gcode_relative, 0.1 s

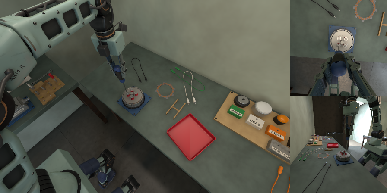R 517 131 262, -2 -1 -100, 36 -93 0, 31. Base. Camera 316 -253 689, 35 41 -84, 66 -75 -9

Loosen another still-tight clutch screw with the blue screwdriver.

G91 G1 X0.7 Y0.3 Z0.5 A0.1 B-0.4 C-12.7 S1.1
